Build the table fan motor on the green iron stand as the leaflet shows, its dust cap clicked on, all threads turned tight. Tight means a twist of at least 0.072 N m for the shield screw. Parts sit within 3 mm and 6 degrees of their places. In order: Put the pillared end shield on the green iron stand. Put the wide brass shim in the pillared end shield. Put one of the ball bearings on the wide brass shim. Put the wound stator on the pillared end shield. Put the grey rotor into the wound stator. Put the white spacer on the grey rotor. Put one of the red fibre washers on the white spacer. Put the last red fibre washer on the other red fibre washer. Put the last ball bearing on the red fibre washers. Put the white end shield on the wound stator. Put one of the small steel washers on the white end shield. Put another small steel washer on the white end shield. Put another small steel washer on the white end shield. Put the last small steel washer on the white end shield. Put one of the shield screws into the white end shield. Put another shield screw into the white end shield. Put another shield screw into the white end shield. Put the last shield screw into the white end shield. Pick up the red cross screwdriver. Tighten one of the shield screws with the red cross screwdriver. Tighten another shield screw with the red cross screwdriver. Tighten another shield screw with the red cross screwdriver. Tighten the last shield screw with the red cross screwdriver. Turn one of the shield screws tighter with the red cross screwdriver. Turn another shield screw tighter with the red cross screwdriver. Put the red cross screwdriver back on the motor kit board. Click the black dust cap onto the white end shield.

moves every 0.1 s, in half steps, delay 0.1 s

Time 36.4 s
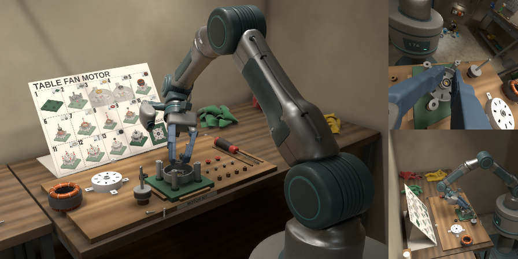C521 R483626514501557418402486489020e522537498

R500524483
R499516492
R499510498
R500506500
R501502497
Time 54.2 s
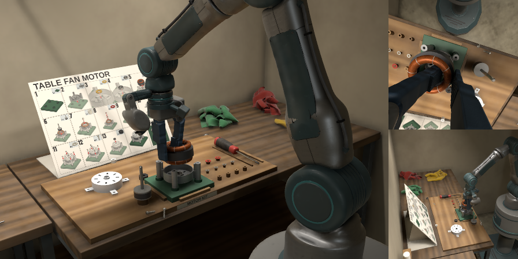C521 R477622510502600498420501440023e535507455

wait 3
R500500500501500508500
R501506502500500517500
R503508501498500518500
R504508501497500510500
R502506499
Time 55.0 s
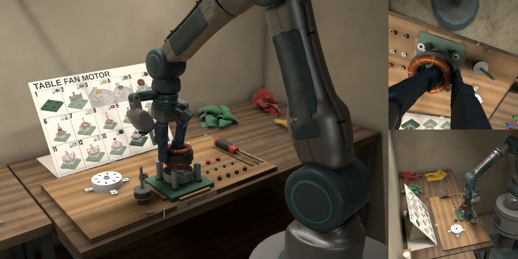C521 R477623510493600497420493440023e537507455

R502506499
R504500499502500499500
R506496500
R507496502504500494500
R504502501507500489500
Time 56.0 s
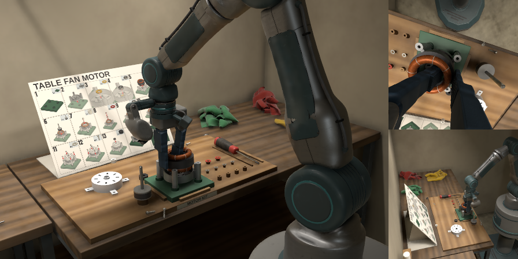C521 R477628510499600502420500440023e534508456

hold
hold
hold
R502502499
R502508499
R502510499
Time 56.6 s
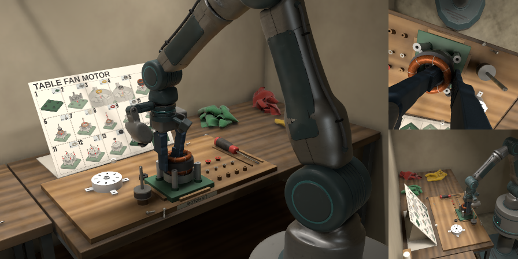C521 R477629510499600502420500440023e534508456

R502506499
R502502499
R504500499
R504500499
hold
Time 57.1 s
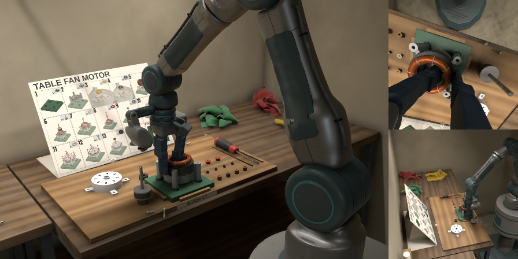C521 R477632510499600503420501440023e533509457

hold
R502504499497500499510
R502504499497500499508
hold
hold
hold
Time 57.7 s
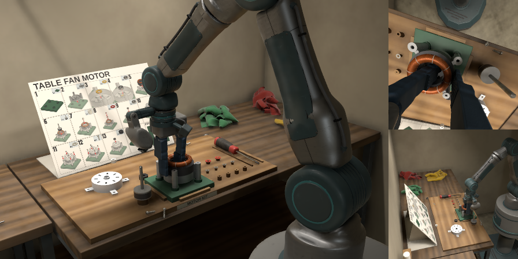C521 R477633510499600502420500440031e532509457

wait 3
R502482499
R502466499500500500495
R501444496
R494434489
R475438466
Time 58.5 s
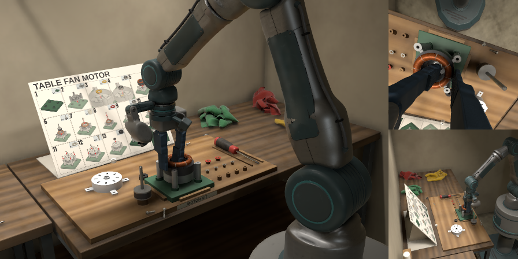C521 R477627510499600502420501440026e535508455

R454452444497500499500
R444466433
R445478437497500499500
R458490447
R471500461
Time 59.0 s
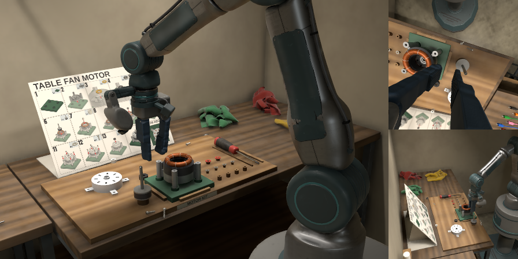C521 R466616498500600502420501440026e535506449

R487502481498500501500
R495500493
R502498499498500501500
hold
hold
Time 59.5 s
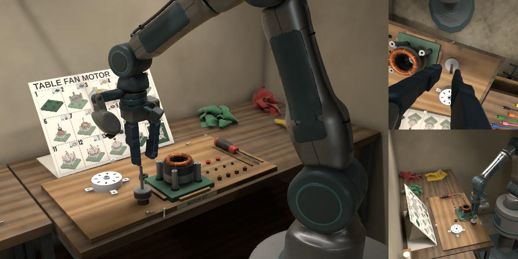C521 R462616493500600501420501440026e533507448

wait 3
R502498499
hold
hold
R502520499500500500492
R502542499
R502548499
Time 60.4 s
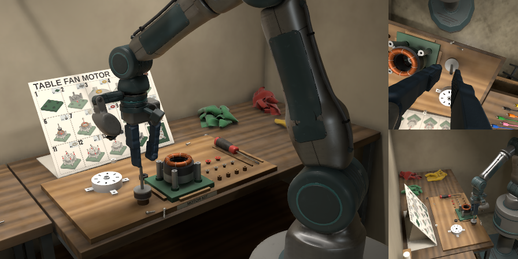C521 R462619493500600500420500440022e533507448

R502534499
R502522499
R502516499
hold
hold
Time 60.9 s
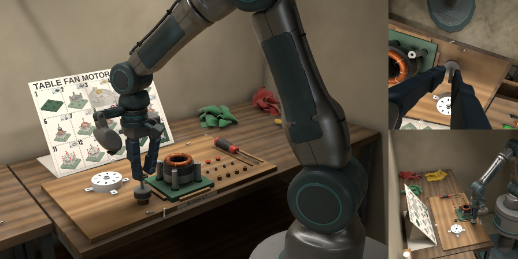C521 R462627493501600500420501440018e528509451

hold
hold
R504498501501500502482
hold
hold
hold
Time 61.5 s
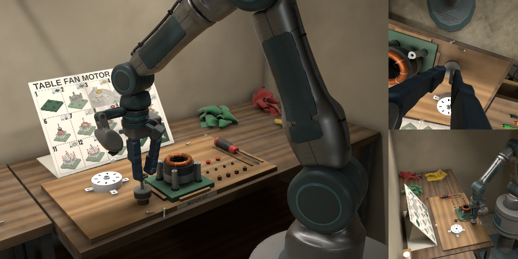C521 R462627493500600500420500440007e529508451

hold
hold
R499494498
R499480498
R502460499
R507434502498500501500
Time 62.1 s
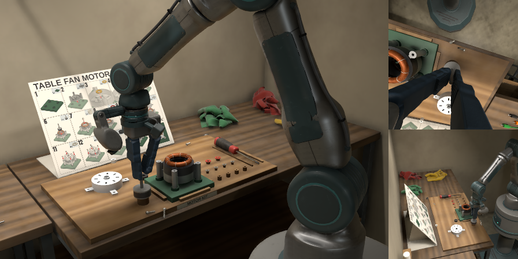C521 R462625493500600501420501440007e529508451

R512416509
R525404523
R541408538
R560426555
R569448567
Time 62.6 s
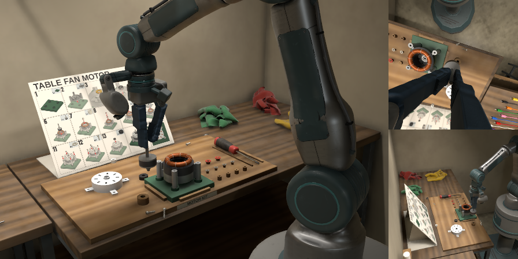C521 R468605499500600499420499440007e538505447

R574476571
R571494568
R555514553
R536522534
R518518515
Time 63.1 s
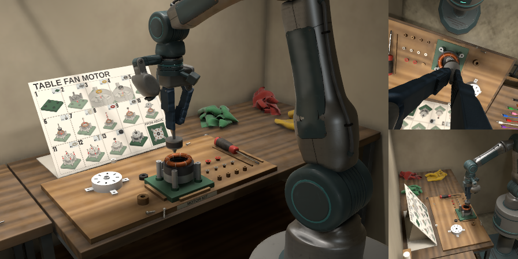C521 R483603515499600499420499440007e544504449

R508504504502500499500
hold
R501496497
hold
hold
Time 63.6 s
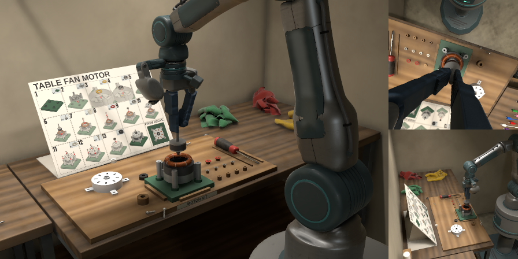C521 R484604516500600500420500440007e544504450

hold
R502496499
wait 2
R500518500
R500540500
R500550500
R502540499
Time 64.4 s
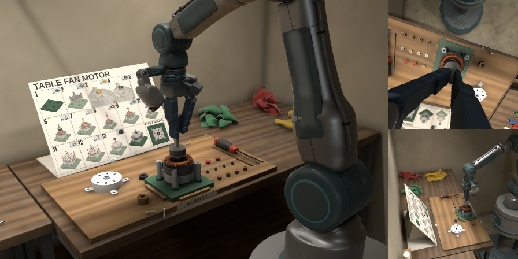C521 R484610516500600500420500440007e542505451

R501528497
R502520499
R502516499
R502514499
R501510497
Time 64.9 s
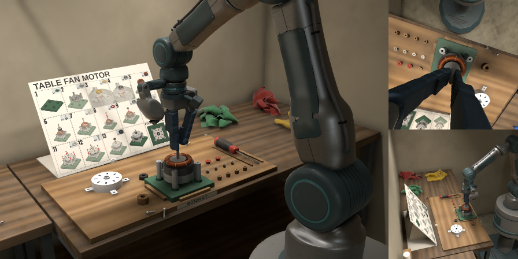C521 R484618516500600500420500440007e540506454

R501506497
R502502499
R502500499
hold
hold
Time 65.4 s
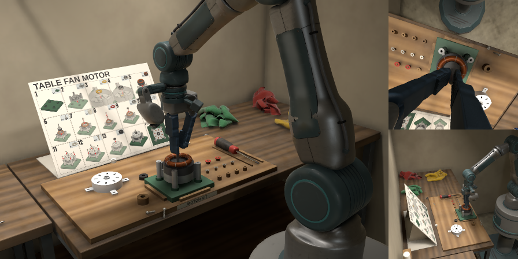C521 R484620516500600500420500440007e539506455

hold
R502498499502500499511
hold
hold
hold
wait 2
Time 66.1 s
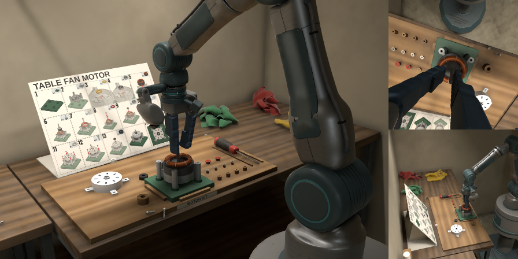C521 R484620516500600501420501440018e539506455

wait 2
R501482497
R499464498500500500510
R491450505499500503500
R478452516497498503500
R454480538494496506500
R432510554493496509500
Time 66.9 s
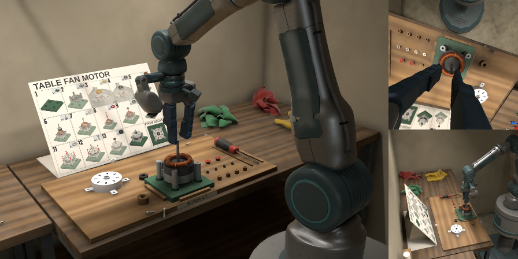C521 R481611518499600499420499440028e538507456

R420530563491494512500
R420532563491494512500
R422534560492494513500
R422536560492494513500
R422538560494494513500
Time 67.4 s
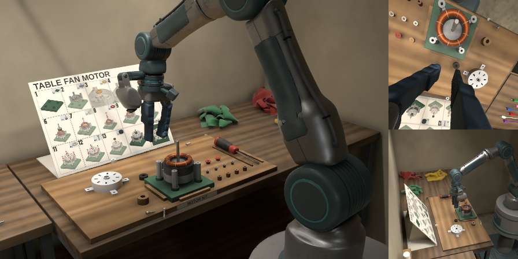C521 R463618532491599492423488437028e526516471

R424540559493494511500
R424540559491494512500
R424542559491494512500
R429544557493496511500
R435544551493496511500
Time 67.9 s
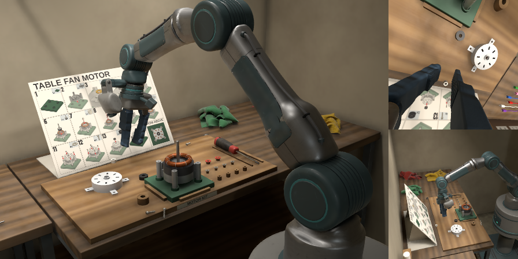C521 R444628548483597483429476434028e513534489

R452538538494498508500
R468532524498498507500
R484516510
R496504501
R502498499
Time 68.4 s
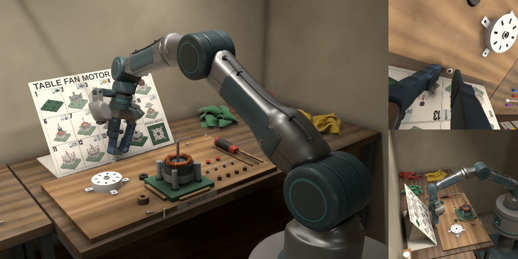C521 R432638556478595479432470434028e505550498

hold
hold
hold
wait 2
R495514491498500501492
R490528484
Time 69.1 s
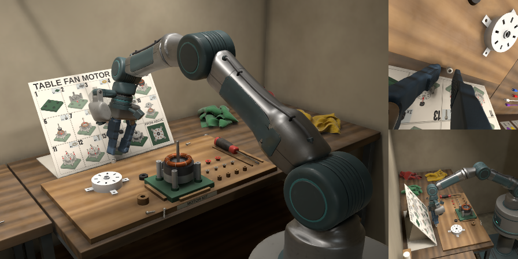C521 R432638556478595479432469434028e505551499

R491534486
R498522494500500500500
R504514499
R502508499
R502504499
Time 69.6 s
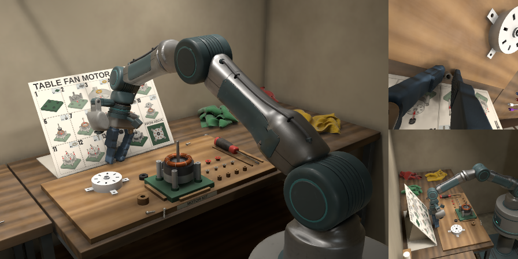C521 R431644555478595478432469434019e504553499

hold
hold
R501502497500500500497
hold
hold
hold
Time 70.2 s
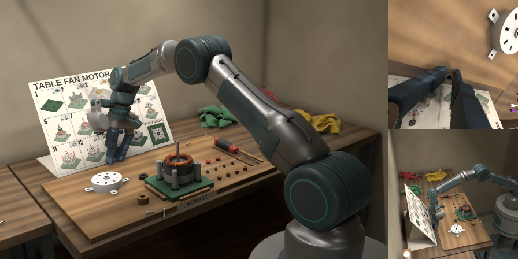C521 R431645555478595478432469434016e503553499

R501500497500500500497
hold
R503492497500500500497
R508478493
R524460483500498500500
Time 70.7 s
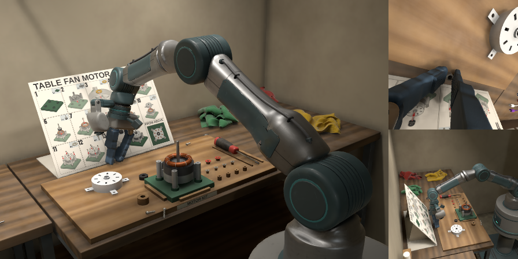C521 R431645554478595478432469434014e503553499

R544448467501496502500
R562442452500496500500
R573440444500494500500
R576442441500494500500
R578442440497494499500
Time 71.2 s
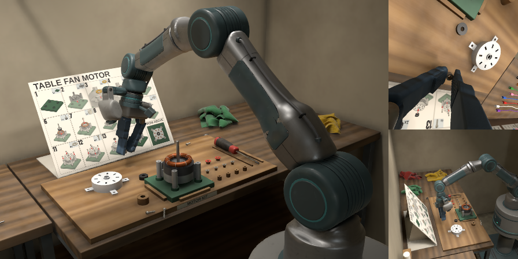C521 R444632545478595478434469431014e512536491

R578442440497494499500
R580444439497494499500
R581444437499494498500
R581446437499492498500
R580448439
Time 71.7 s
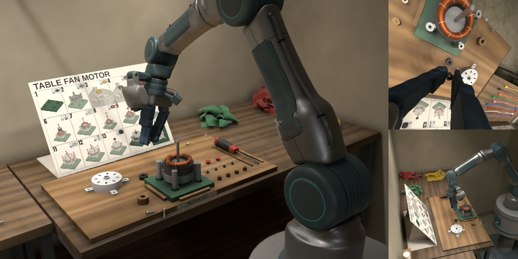C521 R464618529479595477437469428014e527518476

R576452441497494499500
R567460448499494498500
R553474460499494498500
R535486473
hold
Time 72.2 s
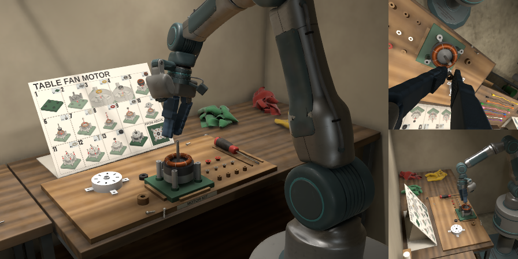C521 R480609517480595476441469426014e540508461

hold
hold
hold
hold
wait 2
R509500495
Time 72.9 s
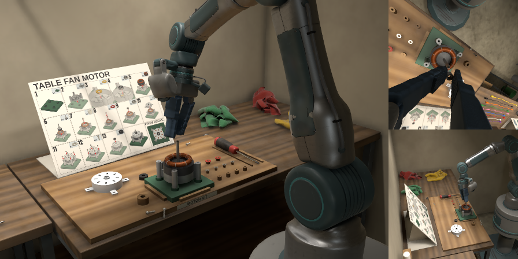C521 R481609516481595475441469426014e541507460

R516502492
R520504491
R517504489
R510506492
R503506497
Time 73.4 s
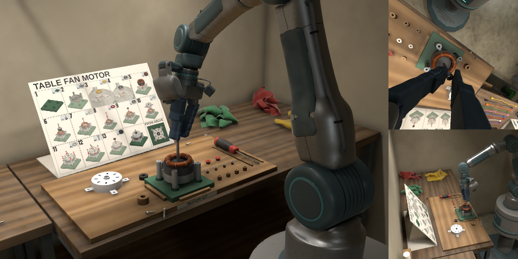C521 R484610515481595475441469426014e543507459

R497506499
R497506499
R499506498
R501508497
hold
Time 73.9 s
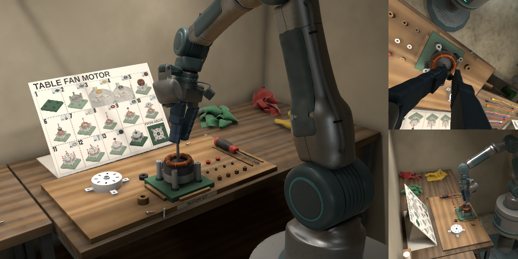C521 R484612515481595475441469426014e542507459

hold
hold
R502508499
R502518499
hold
hold
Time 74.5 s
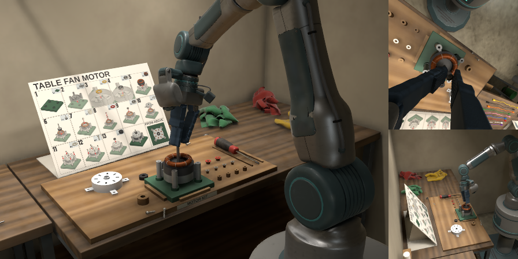C521 R484615515481595475441469426014e541507460

R501498497
hold
hold
hold
R502498499501500502510
hold
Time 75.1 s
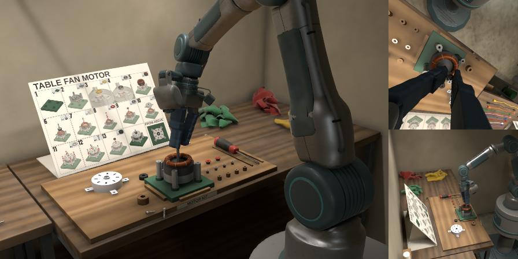C521 R484616515481595475441469426014e541508460

hold
hold
hold
hold
R499496496
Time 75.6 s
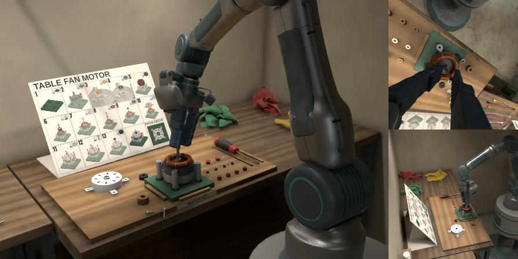C521 R484616515480595476441469425024e542507460

R498496494
R498492494
R499490496
R499486498
R501486497
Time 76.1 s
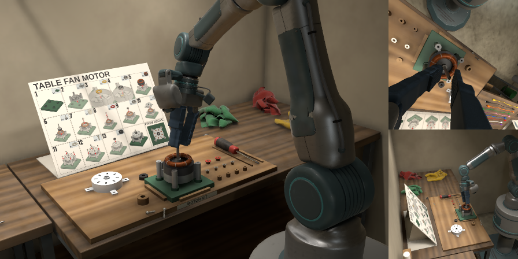C521 R483615514480595476441469425024e542507460

R501490497
hold
hold
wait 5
R501480497
R505466502499504496505
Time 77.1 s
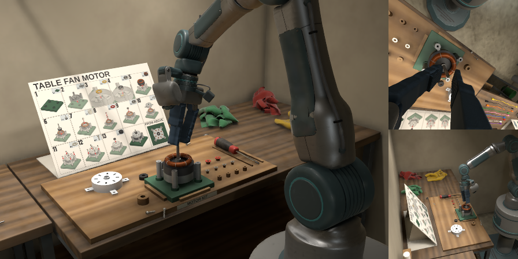C521 R483613514480595476441469425024e542507459

R516466520493516486500
R527482539482530474500
R534502554474540469500
R537518557469546467500
R539530556468546469500
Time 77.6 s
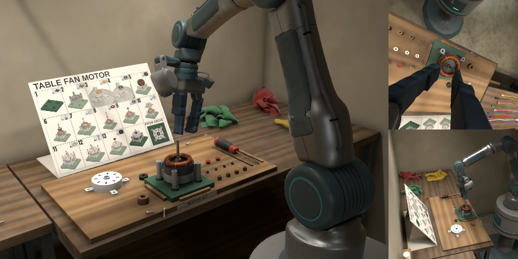C521 R487608521489594468425472441029e539510466

R537536555465546472500
R534540554462544477500
R534544554461544480500
R532550554458544483500
R532552554457546488500
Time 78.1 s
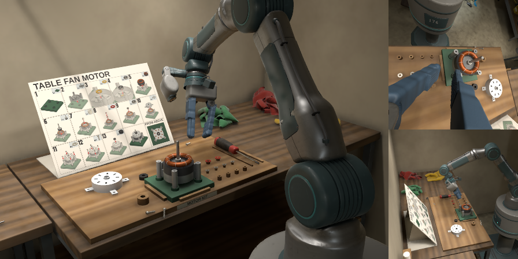C521 R496618535493582443403480484029e535526492

R528560554459544491500
R526560548463540496500
R517558534472528499500
R511544519483516500500
R502524506494508500500
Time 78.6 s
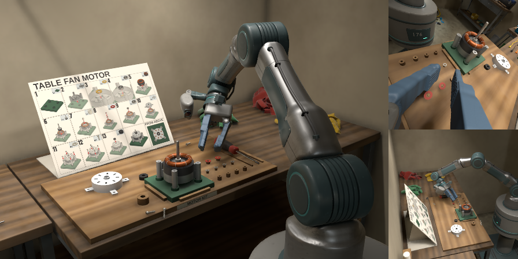C521 R503634549473559423404488525029e540552517

hold
hold
R501498496
hold
hold
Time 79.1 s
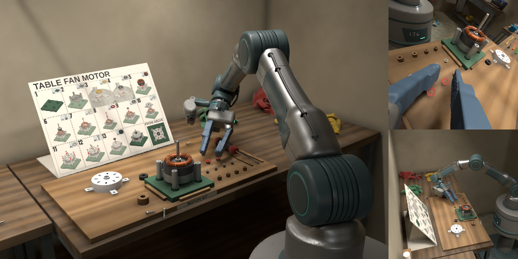C521 R503636549471557423404489527029e541553517

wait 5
R497498497
hold
hold
hold
R496510489500500500492
